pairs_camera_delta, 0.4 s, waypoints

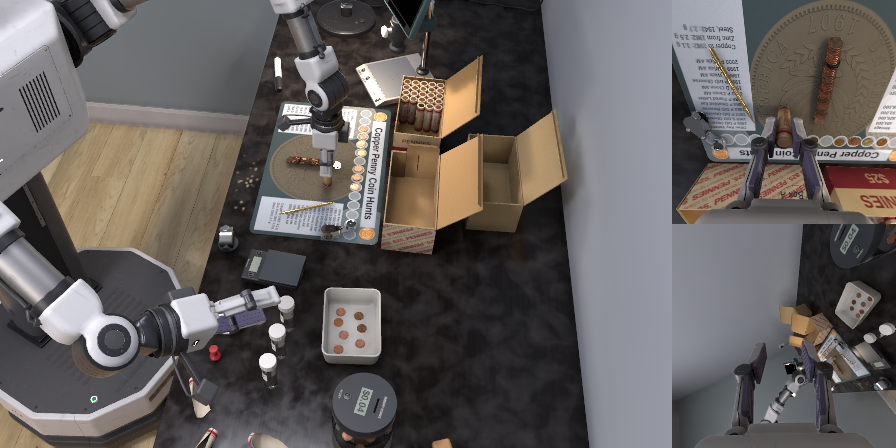R -104 115 987, 80 -15 58, -43 54 73, 46. L -21 -129 1578, -1 63 78, 13 -77 63, 19. Camera 1204, 1 -63 -77

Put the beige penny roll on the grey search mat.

R: position x=-1 y=-1 z=+0 | L: position x=+0 y=+1 z=+2 rotation rx=-0.1 ry=+0.1 rz=+0.0 grip=-17
